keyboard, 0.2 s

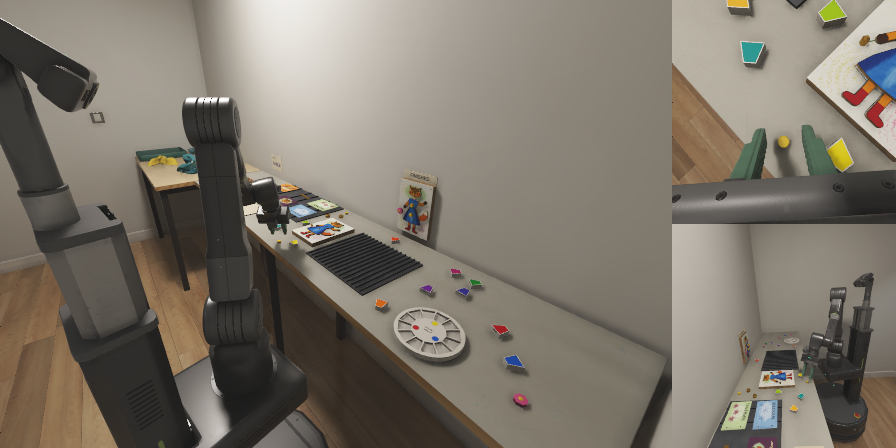R -222 492 1051, 3 88 48, 100 -1 -5, 37. Base. Camera 1342, 0 40 91, 100 1 0

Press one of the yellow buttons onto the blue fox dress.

> a2 f7 s1 q1
